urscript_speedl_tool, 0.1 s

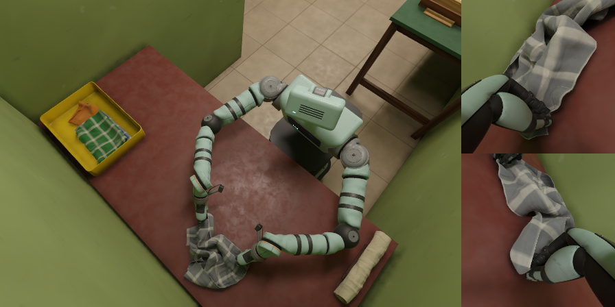R -100 1165 219, 0 100 0, -12 0 -99, 0, tips 11 34 105, 18 38 104, 4 38 105. L 63 1165 54, 0 100 0, 88 0 48, 0, tips 13 -32 105, 18 -43 106, 3 -43 105. Base. Camera 1178, 1 91 40, 100 -1 0

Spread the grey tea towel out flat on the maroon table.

speedl(in_tool([0.000, 0.000, 0.000, 0.00, 0.00, 0.00]), a=5) # right
rq_move(255) # right
set_thumb([0.000, 0.000, 0.000]) # right
set_index([0.000, 0.000, 0.000]) # right
set_middle([0.000, 0.000, 0.000]) # right
speedl(in_tool([0.000, 0.000, 0.000, 0.00, 0.00, 0.00]), a=5) # left
rq_move(255) # left
set_thumb([0.000, 0.000, 0.000]) # left
set_index([0.000, 0.000, 0.000]) # left
set_middle([0.000, 0.000, 0.000]) # left
set_base([0.000, 0.000, 0.00])
